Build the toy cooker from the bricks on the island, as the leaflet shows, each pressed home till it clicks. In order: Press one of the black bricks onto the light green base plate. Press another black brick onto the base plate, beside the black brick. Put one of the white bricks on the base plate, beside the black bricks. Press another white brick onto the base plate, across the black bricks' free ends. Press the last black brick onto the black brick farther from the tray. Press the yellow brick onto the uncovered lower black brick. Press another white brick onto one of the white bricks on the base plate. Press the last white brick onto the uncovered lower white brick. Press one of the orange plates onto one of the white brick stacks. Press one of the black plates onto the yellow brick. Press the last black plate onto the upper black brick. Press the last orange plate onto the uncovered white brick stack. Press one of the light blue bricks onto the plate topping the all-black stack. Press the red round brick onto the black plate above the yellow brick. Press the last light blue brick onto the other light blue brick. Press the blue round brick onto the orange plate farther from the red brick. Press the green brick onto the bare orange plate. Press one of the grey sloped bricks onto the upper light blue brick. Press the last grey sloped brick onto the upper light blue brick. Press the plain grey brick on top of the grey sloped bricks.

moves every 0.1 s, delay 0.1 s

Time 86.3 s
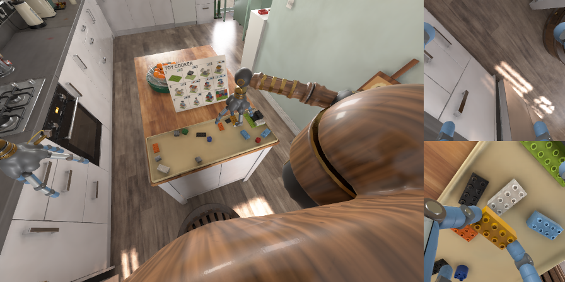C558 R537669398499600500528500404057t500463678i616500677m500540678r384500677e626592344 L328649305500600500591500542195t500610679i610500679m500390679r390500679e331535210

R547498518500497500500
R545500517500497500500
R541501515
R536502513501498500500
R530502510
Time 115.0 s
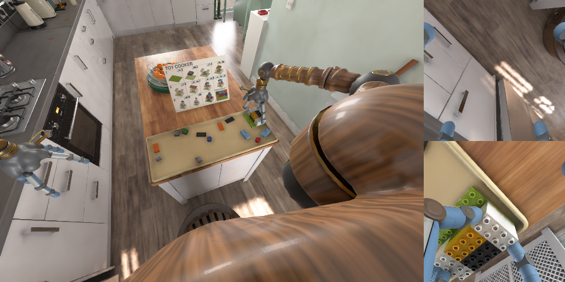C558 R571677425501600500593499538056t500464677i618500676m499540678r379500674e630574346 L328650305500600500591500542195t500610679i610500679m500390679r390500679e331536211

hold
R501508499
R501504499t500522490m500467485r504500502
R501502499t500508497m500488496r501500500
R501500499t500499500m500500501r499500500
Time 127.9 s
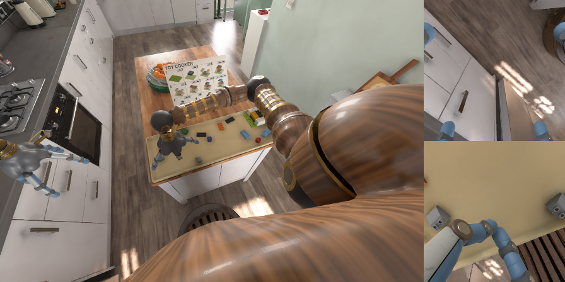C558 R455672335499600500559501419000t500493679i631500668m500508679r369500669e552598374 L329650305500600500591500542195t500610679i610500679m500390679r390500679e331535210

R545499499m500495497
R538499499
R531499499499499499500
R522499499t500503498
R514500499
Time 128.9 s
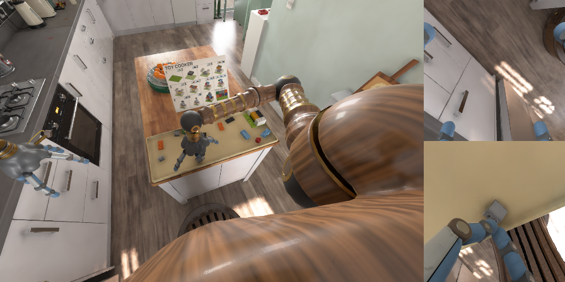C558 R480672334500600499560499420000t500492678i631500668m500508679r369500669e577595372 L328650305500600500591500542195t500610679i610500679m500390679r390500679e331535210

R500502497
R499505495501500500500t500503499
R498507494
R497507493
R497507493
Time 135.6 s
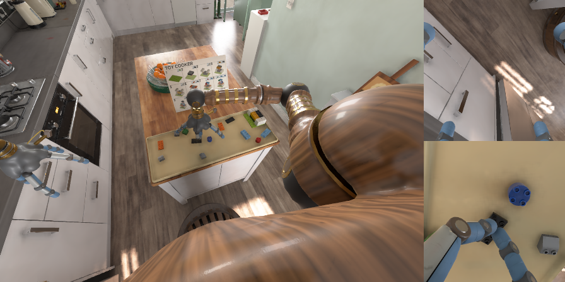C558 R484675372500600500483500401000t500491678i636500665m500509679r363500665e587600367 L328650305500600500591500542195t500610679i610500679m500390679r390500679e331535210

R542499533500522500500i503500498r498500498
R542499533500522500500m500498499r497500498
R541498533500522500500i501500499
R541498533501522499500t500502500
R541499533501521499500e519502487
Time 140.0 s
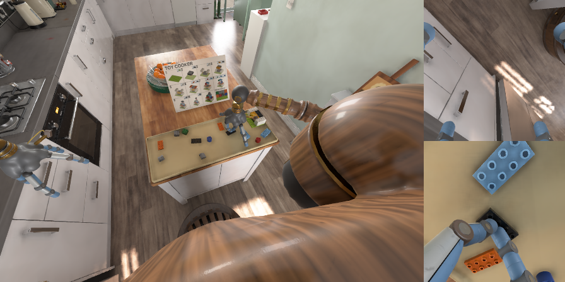C558 R533682384499600501414500449000t500492679i641500662m500508679r362500664e626607337 L328650305500600500591500542195t500610679i610500679m500390679r390500679e331535210

R501501481
R501501486
hold
hold
hold
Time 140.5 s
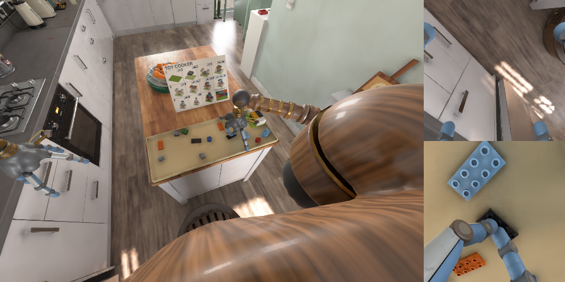C558 R533682378500600500414500449000t500492679i641500662m500508679r362500664e628608334 L328650305500600500591500542195t500610679i610500679m500390679r390500679e331535210

R501497499
R501493499
R501489499
R500489499i501500500
R500493499
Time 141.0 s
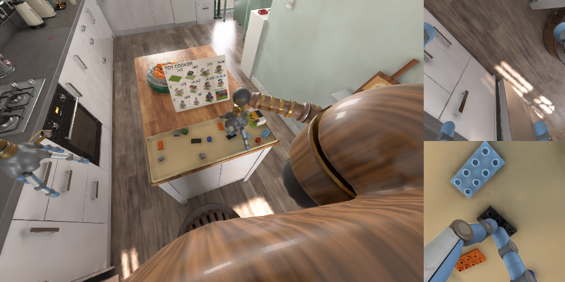C558 R533679378500600500414500449000t500492680i641500662m500508680r362500664e628607334 L328650305500600500591500542195t500610679i610500679m500390679r390500679e331535210

R501497499
hold
Ri501500499
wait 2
Ri499500500
hold
Rt500492503i499500500m500507502
Rt500461510i502500498m500538509r492500493
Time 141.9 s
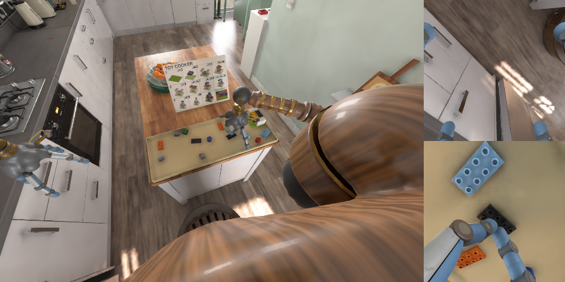C558 R533678377500600500414500449000t500492680i641500661m500508680r362500664e628606334 L328650305500600500591500542195t500610679i610500679m500390679r390500679e331535210

Rt500429508i504500497m500575507r491500492
Rt500421500m500587499
Rt500442493i503500498r495500496
Rt500467492
Rt500481494m500518494
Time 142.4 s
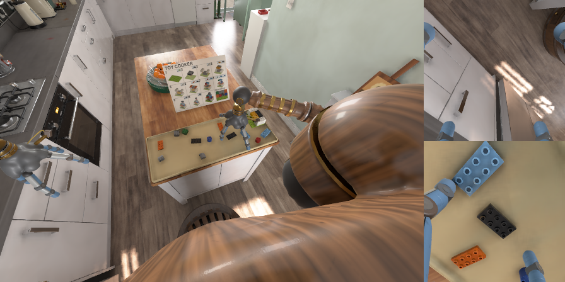C558 R533678377500600500414500449164t500409685i645500658m500592685r355500659e628606334 L328650305500600500591500542195t500610679i610500679m500390679r390500679e331535210

Rt500489496m500510496
Rt500493497
hold
Rt500504500m500499500
R499499499500499500500t500508500m500495500
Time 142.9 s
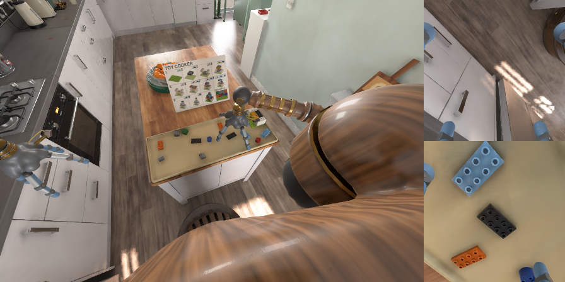C558 R533678377500600500414500449196t500389679i646500658m500610679r353500657e628606334 L328650305500600500591500542195t500610679i610500679m500390679r390500679e331535210

R498499499500498500500t500507500m500494500r501500500
R496499499500497500500t500504500
R495499498500496500500t500504500m500496499
R493499498500494500500t500502500m500496500
R491499497500493500500t500503500m500495500r499500500
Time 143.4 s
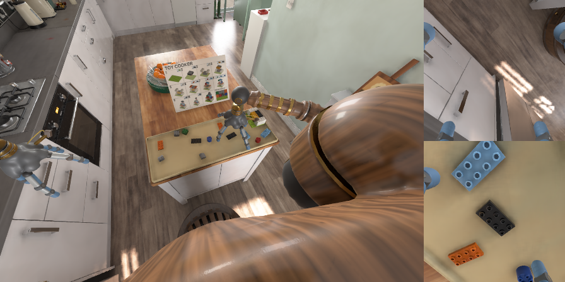C558 R531678377500600500416500446185t500398679i646500658m500603679r355500658e627606336 L328650305500600500591500542195t500610679i610500679m500390679r390500679e331535210

R489499497500492500500t500507500m500495500
R488499497500491500500t500504500m500494500
R486499497500489501500t500508500
R484498497500488501500t500508500m500495500
R483498496500487500500m500496500
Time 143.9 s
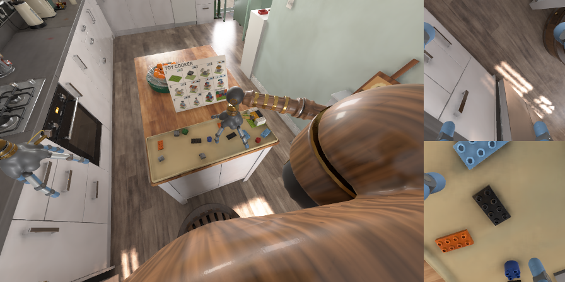C558 R524678376500600500426500432170t500405679i646500658m500595679r354500657e623604341 L328650305500600500591500542195t500610679i610500679m500390679r390500679e331535210

R482498496501486500500t500506500m500494500
R480498496501485500500t500506500
R480498496500485501500t500506500m500494500
R480498496500485501500t500506500
R480498496500485500500t500505500m500494500
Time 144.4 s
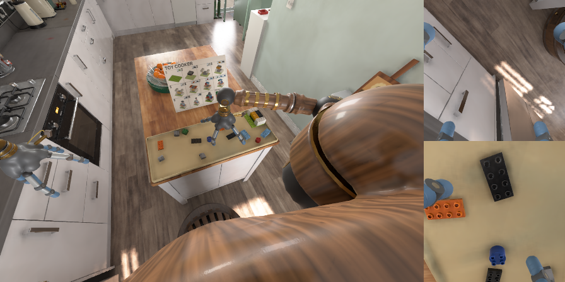C558 R514677374500600500448500415152t500417679i646500658m500588679r354500657e615602350 L328650305500600500591500542195t500610679i610500679m500390679r390500679e331535210

R480498496500485500500t500506500m500490500
R481498496500486500500t500495500i499500501m500498500r501500501e481498514
R481498496500486501500t500495500i500500499m500499500r501500500e481500512
R480498496500485501500t500500499i500500499m500497500
R480498496500485500500t500510500i501500499m500490500
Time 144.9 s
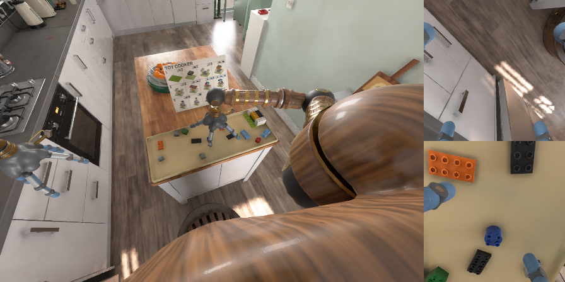C558 R503676373500600500473500404144t500418679i645500658m500581679r354500658e606600357 L328650305500600500591500542195t500610679i610500679m500390679r390500679e331535210

R480498496500485500500t500513500m500488500r497500497
R480498496500485501500t500510500m500488500
R481498496500485501500t500506500m500495500
R481498496500485500500t500503500m500495500
R481498496500485500500t500505500m500495500
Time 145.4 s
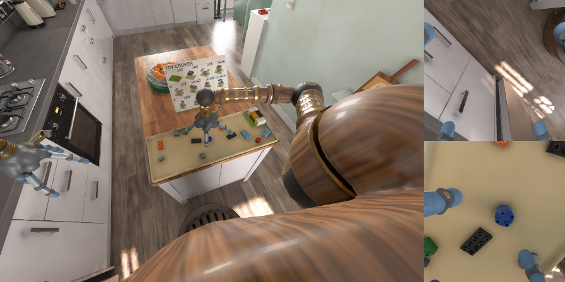C558 R491675371500600499503499400117t500431679i646500657m500568679r359500662e595597364 L328650305500600500591500542195t500610679i610500679m500390679r390500679e331535210

R480498496500485501500t500505500
R480498496500486501500t500506500m500495500
R481498495500486501500t500505500m500495500
R481498496500485500500t500506500m500493500
R481498496501485500500t500505500
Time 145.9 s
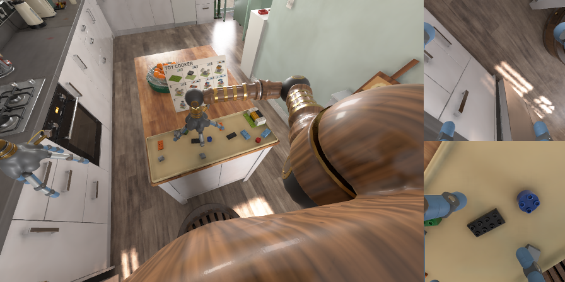C558 R480674369500600499530499405104t500438679i646500657m500562679r359500662e584594370 L328650305500600500591500542195t500610679i610500679m500390679r390500679e331535209

R481498496501485501500t500506500m500494500
R481498496500485501500t500505500m500494500
R481498496500485500500t500507500m500493500
R480499496500485500500
R480499496500485501500t500506500m500494500
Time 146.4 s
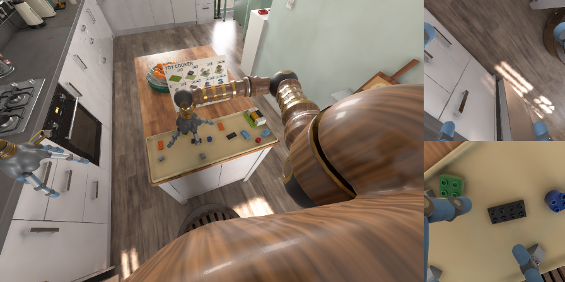C558 R469674367500600500557499418087t500447679i646500657m500553679r359500662e572591374 L328650305500600500591500542195t500610679i610500679m500390679r390500679e331535209

R481499497500485501500t500505500m500494500
R481499496500486501500t500507496m500493496e478502502
R481500496500486501500m500494495
R481501496500485500500t500506493m500495493
R481501496500485500500t500505494m500496494
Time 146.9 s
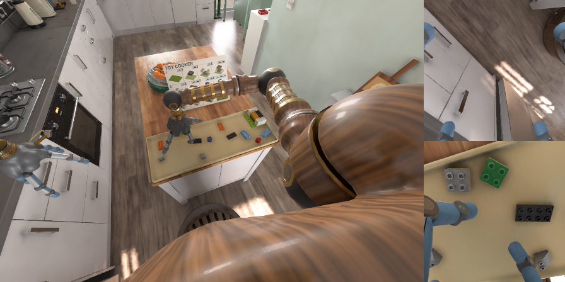C558 R457674365500600499578499437067t500457676i646500657m500543676r359500662e560590376 L328650305500600500591500542195t500610679i610500679m500390679r390500679e331535209

R481501496500485501500t500505493m500496493
R481501496501485501500t500505493m500495493
R481500496501485501500t500506493m500495494
R480500496500485500500t500508495m500495495
R481501496500485500500t500507497m500494497
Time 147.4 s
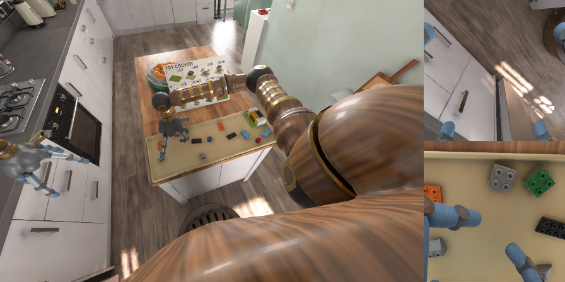C558 R446675363500600500592500462051t500465665i646500657m500536666r359500662e548588377 L329650305500600500591500542195t500610679i610500679m500390679r390500679e331535209

R481501496500486501500t500506499
R481501496500486501500t500504500m500494500
R481500496500485501500m500495500
R481500497500485501500t500493501i498500501m500499499r496500496
R482500497500486500500t500501500i500500501m500499500r495500496
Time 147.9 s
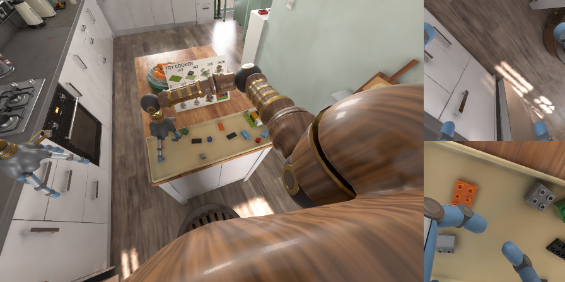C558 R435676362501600499599499490035t500474663i646500657m500528663r359500662e536586377 L329650305500600500591500542195t500610679i610500679m500390679r390500679e332535209

R484501496501488500500m500499500
R486501496501489501500
R488500497500490501500r496500496
R490499498500491500500
R491500498500493500500
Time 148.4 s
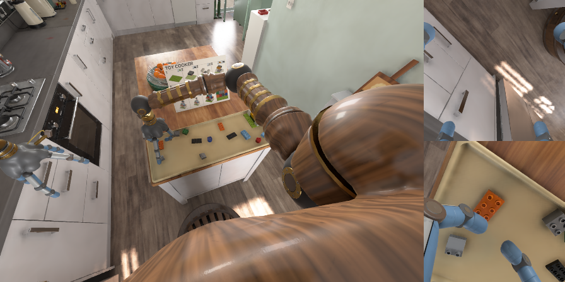C558 R425676360501600500599499513033t500474663i646500657m500526663r356500659e527585375 L329650305500600500591500542195t500610679i610500679m500390679r390500679e332535210

R492500498500494501500r496500496
R494500498500495501500
R497500498500496500500
R498499499
R499499499500499501500r496500496
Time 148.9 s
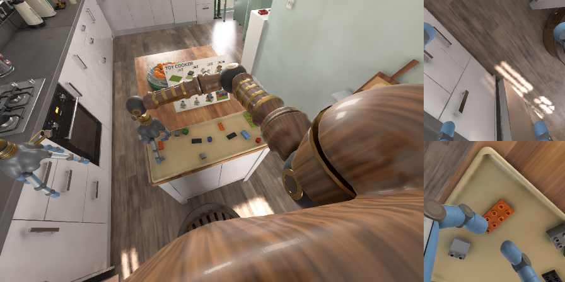C558 R421677359501600499597499524032t500475663i646500657m500526663r357500660e522585374 L329650305500600500591500542195t500610679i610500679m500390679r390500679e332535210

hold
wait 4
R502499500
hold
hold
hold
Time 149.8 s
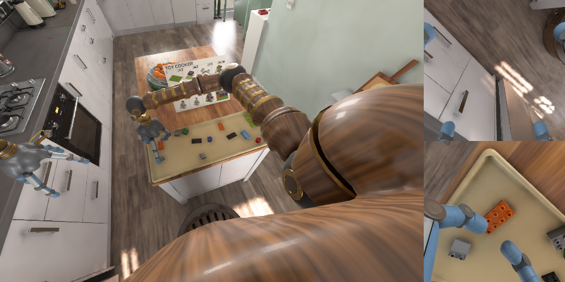C558 R421677359500600499597500525032t500475663i646500657m500526663r357500660e522585374 L329650305500600500591500542195t500610679i610500679m500390679r390500679e332535210

R502507499
R502514499501500500500
R502517499
R502516500
R502514500
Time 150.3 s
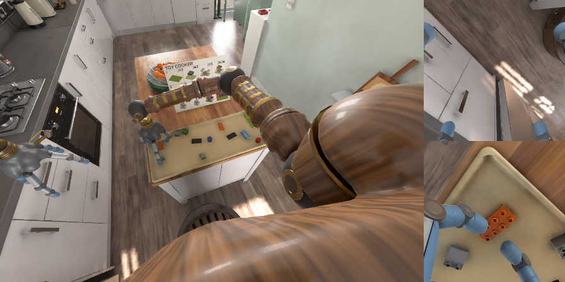C558 R421683359501600500597500525032t500475663i646500657m500526663r357500660e522587374 L329650305500600500591500542195t500610679i610500679m500390679r390500679e332535210

R502511499
R502507499
R501504499
hold
hold
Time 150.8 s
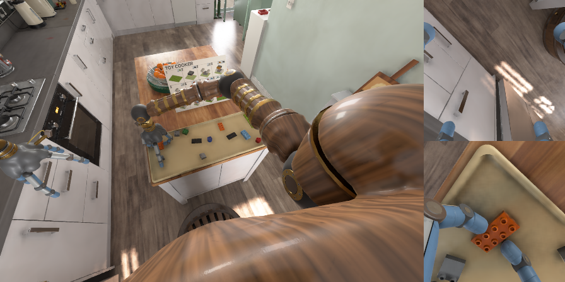C558 R421688359500600500597500525032t500475663i646500657m500526663r357500660e521590373 L329650305500600500591500542195t500610679i610500679m500390679r390500679e332535210

Rt500503500m500497500r497500497
Rt500505500m500495500
Rt500505500
Rt500505500m500495500r497500497
Rt500501499m500499499
Rt500502498i497500503m500496497r498500498
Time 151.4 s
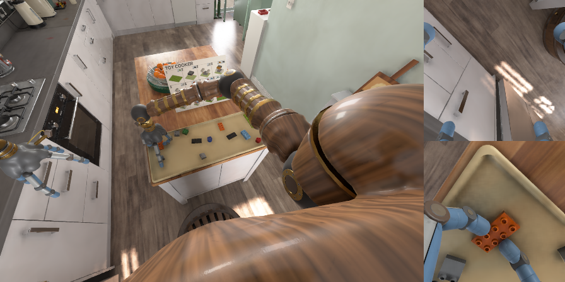C558 R421688359500600500597500525025t500479664i646500657m500523664r358500661e521590373 L329650305500600500591500542195t500610679i610500679m500390679r390500679e332535210

R502500500t500503497i492500506m500494496r502500502
Rt500504497r505500504
Ri492500506r506500505
Ri492500506r506500504
Ri492500505r505500503
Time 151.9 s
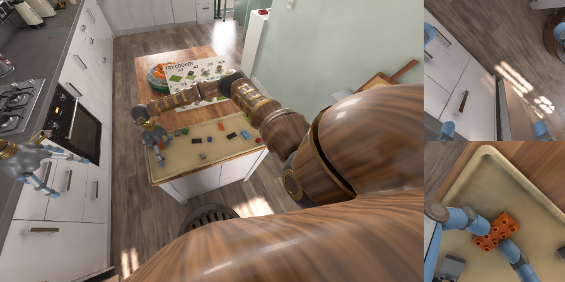C558 R421688359500600500597500525025t500479663i638500664m500523663r363500665e521590373 L329650305500600500591500542195t500610679i610500679m500390679r390500679e332535210

R501498499i492500505r504500503
R501494499i492500505r507500504e499503499
R501488500
R502479500i495500503r503500502
R504471500i495500503r504500502
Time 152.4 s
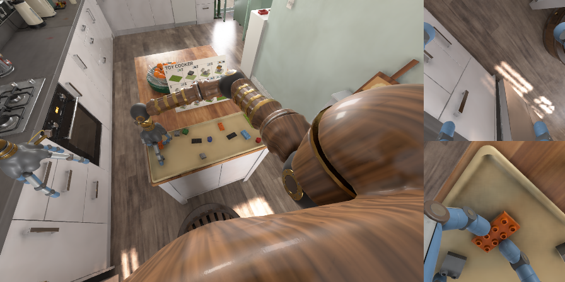C558 R421685359500600500597500525025t500479663i626500671m500523663r372500671e522590373 L329650305500600500591500542195t500610679i610500679m500390679r390500679e332535209

R516472503500503500500r505500502
R531478508500508500500i497500502r503500502
R543487511500511500500r504500502
R549494512500512500500
R551497513499513499500r502500501
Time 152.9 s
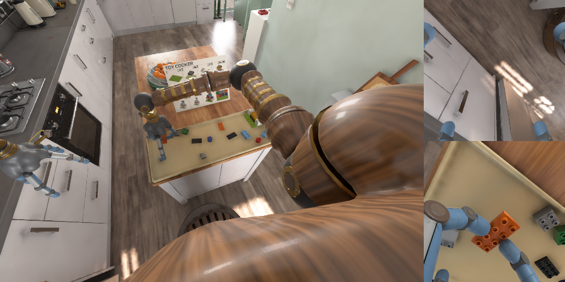C558 R432673363500600501599500515025t500479663i622500674m500523663r376500673e535583377 L329650305500600500591500542195t500610679i610500679m500390679r390500679e332535210

R550497513499513499500m500493496r501500500
R550497513500513499500e547502499
R550497513500512499500
R550498513500512500500
R551498513500513500500
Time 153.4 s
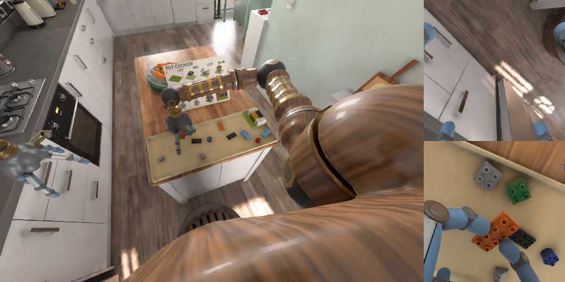C558 R459672370500600501600500491025t500479663i621500675m500523663r379500674e562583378 L329650305500600500591500542195t500610679i610500679m500390679r390500679e331535209

R551497512499513499500
R550497513499513499500
R550497513500513499500
R550497512500512499500
R550497513500512500500e542498482
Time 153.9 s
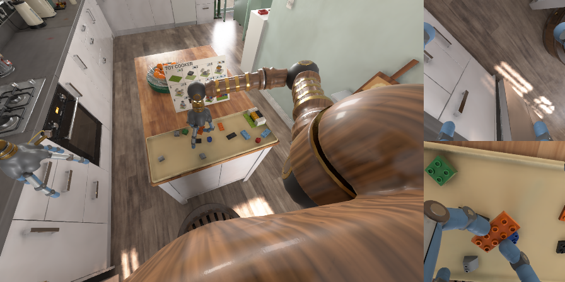C558 R486671377500600500594500467025t500479663i621500675m500523663r379500674e589581371 L328650305500600500591500542195t500610679i610500679m500390679r390500679e331535209

R550498513500513500500e541499480
R551498513500513499500e541498478
R550497513500513499500
R550497513500513500500
R550497512500512500500
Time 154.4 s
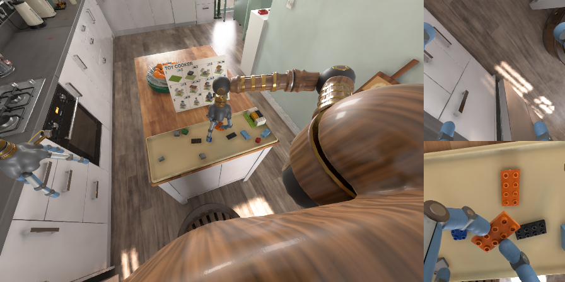C558 R513669384500600500584500445025t500479663i621500675m500523663r379500674e612579359 L328650305500600500591500542195t500610679i610500679m500390679r390500679e331535209

R550497512500512499500
R549497513500513499500
R549498513500513499500
R550498513500513500500e525498474
R550498512500513500500e523499474
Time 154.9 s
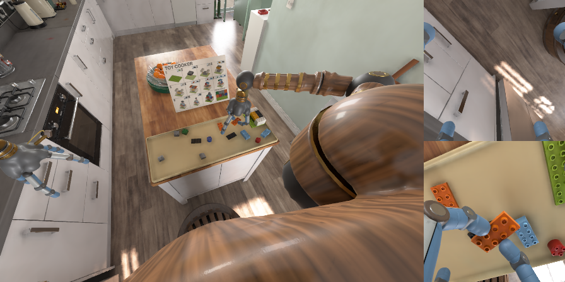C558 R540668391500600500568500427025t500479663i621500675m500523663r379500674e630575345 L328650305500600500591500542195t500610679i610500679m500390679r390500679e331535210

R550499512500512499500e520499476
R549500512500512499500
R547501512500512500500
R542501511500511500500
R537502509501510499500
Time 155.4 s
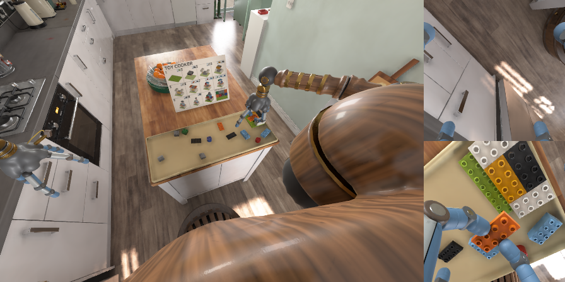C558 R566668398500600499549500413025t500479663i621500675m500523663r379500674e642574330 L328649305500600500591500542195t500610679i610500679m500390679r390500679e331535210

R528507507501507499500
R519511504500505499500
R510511502
R504508500501501500500
R500505499
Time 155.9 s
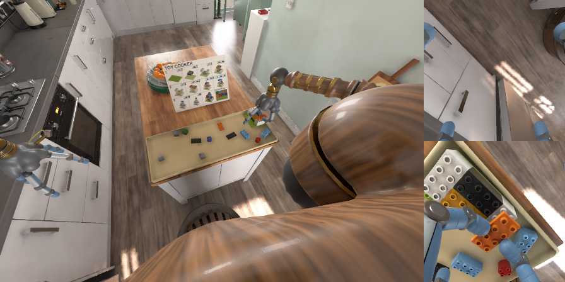C558 R580672402501600499538499407025t500479663i621500675m500523663r379500674e645575325 L328649305500600500591500542195t500610679i610500679m500390679r390500679e330535210

hold
hold
hold
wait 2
R499499498
hold
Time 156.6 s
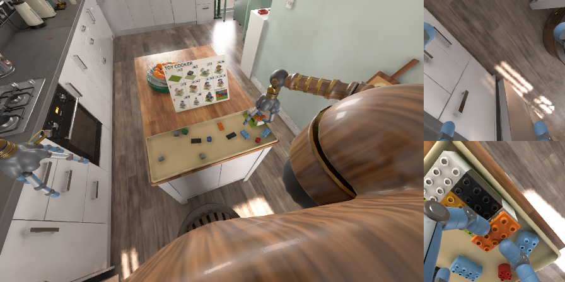C558 R580674402500600500538500407025t500479663i621500675m500523663r379500674e645576325 L328649305500600500591500542195t500610679i610500679m500390679r390500679e330535210

R500499499t500503498m500493495
hold
hold
R500501500499500500500
R501502500
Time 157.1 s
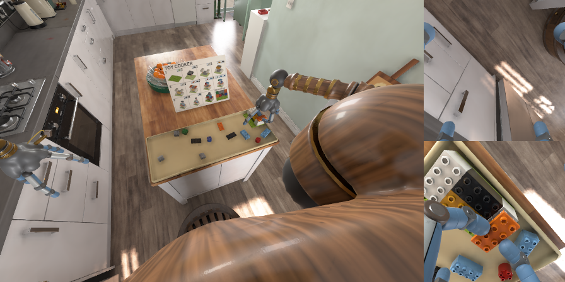C558 R580674402500600500538500407025t500478663i621500675m500523663r379500674e645576325 L328649305500600500591500542195t500610679i610500679m500390679r390500679e330535210

R501502500
hold
R500500499
R500501499
hold
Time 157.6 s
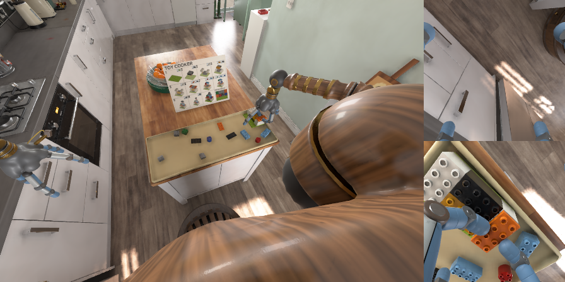C558 R580675402500600499538499407025t500478663i621500675m500522663r379500674e644577325 L328649305500600500591500542195t500610679i610500679m500390679r390500679e330535210

hold
hold
R500498499
hold
R500498498502500500500
R500499497503500501500m500494497
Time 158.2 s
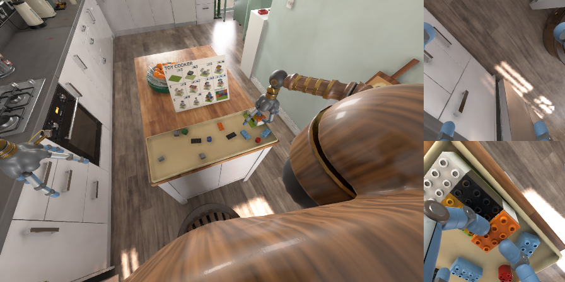C558 R580675402500600499538499407025t500478663i621500675m500522663r379500674e644577326 L328649305500600500591500542195t500610679i610500679m500390679r390500679e330535210

R500501497
R501502498
hold
R501500500
R500500500
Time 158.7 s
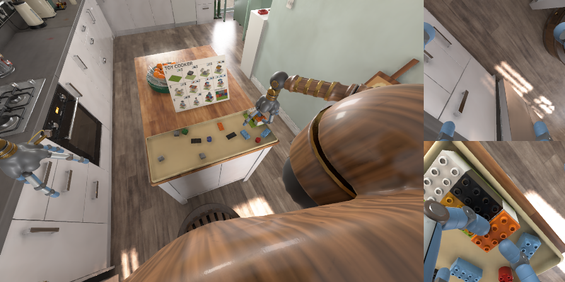C558 R580675402500600502538502407025t500478663i621500675m500523663r379500674e645578324 L328649305500600500591500542195t500610679i610500679m500390679r390500679e330535210

hold
R499500498
R500500497
R501500498
R501500500
hold
